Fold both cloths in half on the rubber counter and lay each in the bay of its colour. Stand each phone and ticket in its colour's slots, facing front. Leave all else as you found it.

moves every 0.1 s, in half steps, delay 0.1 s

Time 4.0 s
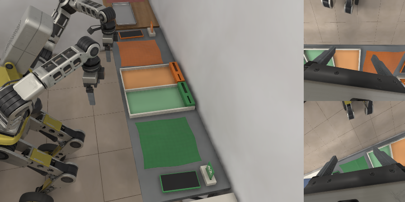C547 R451690435500600500500500600110e401652385 L455711526500600500500500600110e399668571

hold
R500496500 L500496500
R500482500e500484500 L500484500e500484500
R500466500e500466500 L500466500e500466500
R500454500e500456500 L500454500e500456500
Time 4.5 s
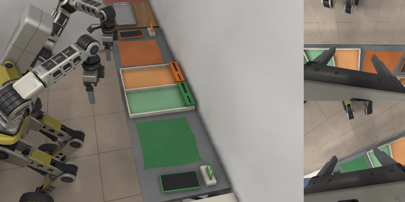C547 R451688435500600500500500600110e401651386 L455709526500600500500500600110e399667571

R500448500e501456503 L500446500e499454497
R500454500e499458502 L500452500e501456498
R500458500e500458500 L500458500e500460500
R500458500e500458500 L500460500e500460500
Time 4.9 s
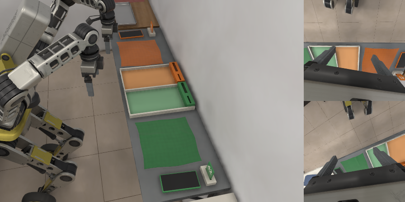C547 R451677435500600500500500600110e401641386 L455697526500600500500500600110e399657570

R500458500e500458500 L500460500e500458500
R500462500e501458498 L500462500e500458500
R500472500e500460496 L500470500e501462503
R500486500e500474496 L500486500e501478503
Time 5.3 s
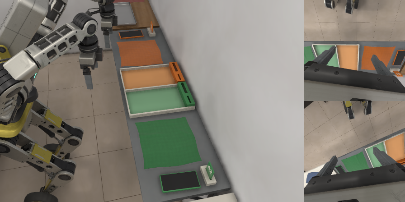C547 R451668435500600500500500600110e401632386 L455689526500600500500500600110e399648570

hold
hold
hold
hold
hold
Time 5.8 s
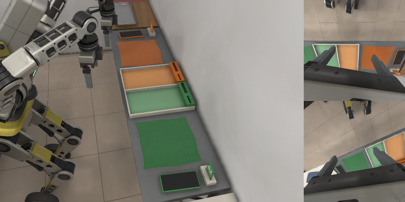C547 R451667435500600500500500600110e401629385 L455688526500600500500500600110e399645571

B504500505
B513500516
B524501530
R505502503 L503502502 B534501543
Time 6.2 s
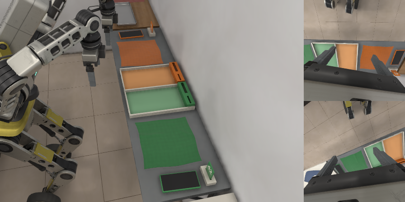C547 R455667438500600500497500600110e405629386 L456687529500600500497500600110e399645572

B542502553
L501500503 B549503562
B554503569
B557504573
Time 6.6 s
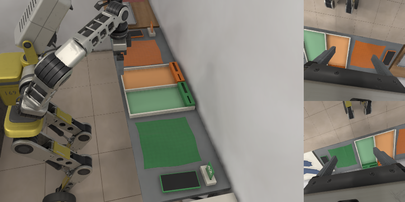C547 R478667457500600500480500598110e434629396 L463688547500600500480500598110e400645579

B559504575
L497500501 B558504574
B555504570
B550503564
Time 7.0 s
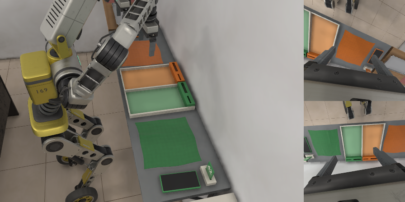C547 R500667484500600500461500592110e473629419 L467688569500600500461500592110e399645589

R497498501 B543502556
B535502546
L501498498 B526501534
B516500521
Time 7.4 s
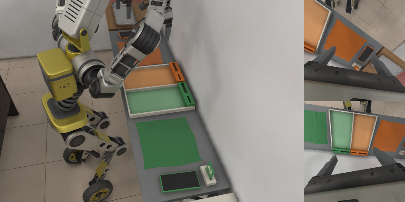C547 R515667513500600500444500583110e499629442 L467688590500600500444500583110e396645596

R500500496
L500498496
hold
hold
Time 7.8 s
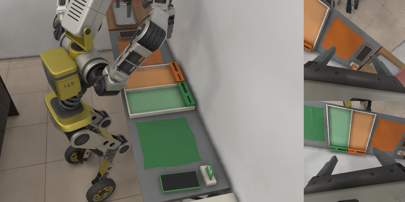C547 R516667516500600500443500582110e503629447 L466688592500600500442500582110e396645598

hold
hold
R497502501500502500460 L500502500500498500460
R493510505500508500460e506504501 L498512503500492500460
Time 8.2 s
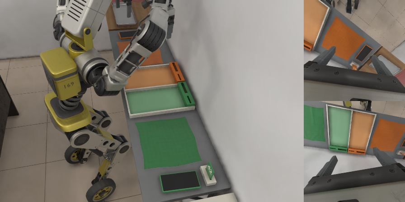C547 R516667516500600500443500582110e503629447 L467688592500600500442500582110e396645597

R487522511500518500460e511508504 L494526506500482500460
R474540522500532500460e509506508 L490546510501466498460e485526519
R461556531501546498465e507504516 L486566517501452498466e480540527
R451566537501556498500e499500522 L483580522499442497500e478552531
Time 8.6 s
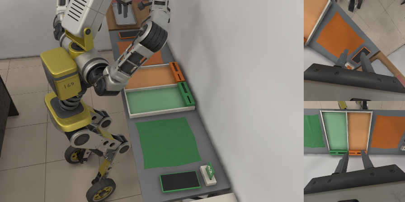C547 R512674519500600500459500591034e505630448 L465695594501600501428500569034e394648599

R449572537501562498500e501502531 L483586522499438497500e475552527
R448574539503564499500e494498538 L484588521499436497500e476554525
R448574542503564499500e480492544 L484588521499436497500e477560524
R448576539502564501500e480496551 L483586522499436497500e476560521
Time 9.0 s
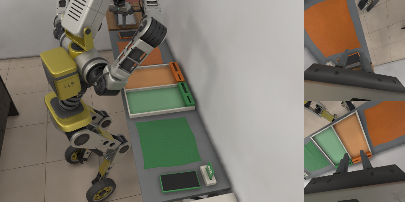C547 R502687526502600500497500600034e505630454 L462712598502600500406502535034e389659606

R448574539502562501500e484500553 L481584521499438497500e475554516
R449574540503562499500e475498559 L485572519499446497500e480546511
R448574539503564499500e461496563 L489556515499458497500
R448576539503564499500e453498565 L492534509499474497500
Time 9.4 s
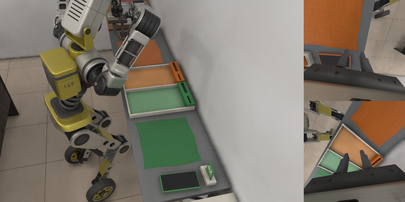C547 R491704535502600500543499590034e499629466 L458730603503600501401503490034e385671609

R449574540503564499500e447502569 L495516504501488498500
R449574540504562500500e454512568 L499506502500496500500
R449572540505562499500e473526567
R452568535503558499500e485534563 L501500498500500500500
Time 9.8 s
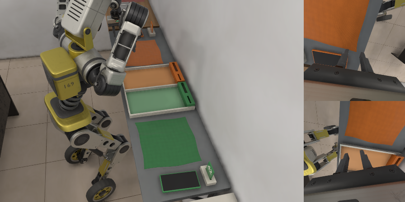C547 R478723545504600501583497555034e489630482 L457735604504600501403504477034e383673610

R459558532503550499500e487534555
R471542523503536499500e491526539
R480524514503522499500e495516520
R492510507502510501500e498506508 L500500500
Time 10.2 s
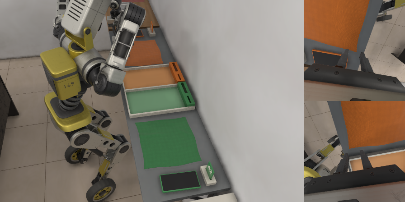C547 R471733550505600501596495527034e486637494 L457735604504600501403505477034e383673610

Re499502502
hold
hold
R497514501500502500500e509510508 L499514502
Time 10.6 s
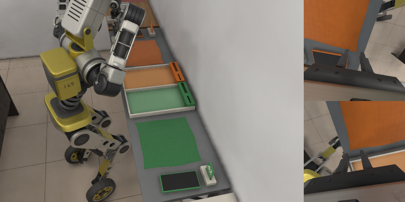C547 R470735551504600501597496523034e485638495 L457735604504600501403505477034e383673610

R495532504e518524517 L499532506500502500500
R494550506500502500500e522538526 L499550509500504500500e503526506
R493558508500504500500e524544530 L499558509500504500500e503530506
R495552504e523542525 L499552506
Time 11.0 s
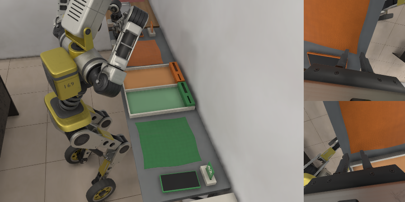C547 R469741552504600501598496521034e489643498 L457741605504600501402505479034e383676610

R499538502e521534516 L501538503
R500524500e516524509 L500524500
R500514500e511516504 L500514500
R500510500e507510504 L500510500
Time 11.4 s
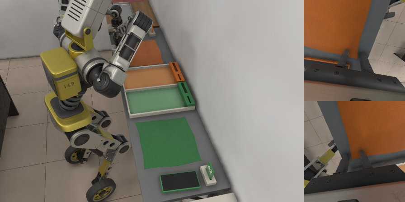C547 R468749553504600501598496520034e493650502 L457749606504600501402504480034e384679611

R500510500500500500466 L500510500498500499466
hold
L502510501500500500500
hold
